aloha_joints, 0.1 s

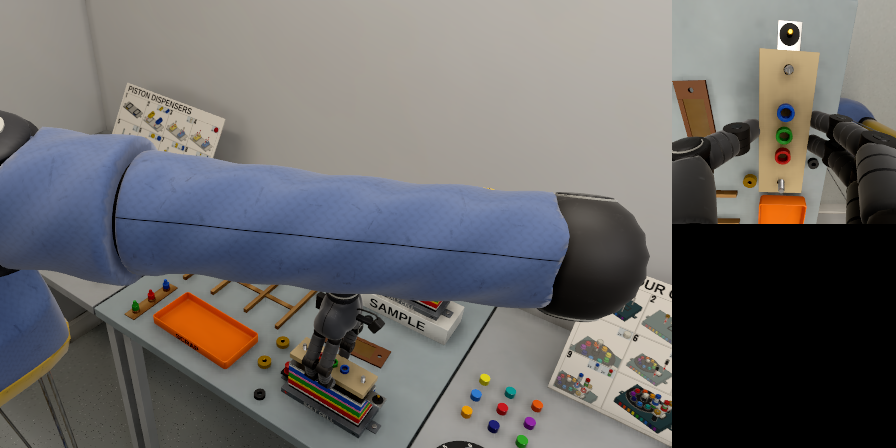R joints 94 64 -122 125 -66 -13 -32, 524 -397 114, -3 0 -100, -100 1 3, 50, tips 0 -37 176, 15 36 178, -15 36 178. Torso joints 900. Base. Camera -131 -750 948, 72 41 -56, 54 -84 7
[1.643, 1.125, -2.129, 2.178, -1.160, -0.232, -0.563, 0.33, 0.000, -0.037, 0.176, 0.015, 0.036, 0.178, -0.015, 0.036, 0.178, 0.900, 0.000, 0.000, 0.000]

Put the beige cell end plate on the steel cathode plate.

[1.630, 1.119, -2.130, 2.171, -1.150, -0.240, -0.566, 0.23, 0.000, -0.016, 0.170, 0.015, 0.020, 0.174, -0.015, 0.021, 0.174, 0.900, 0.000, 0.000, 0.000]
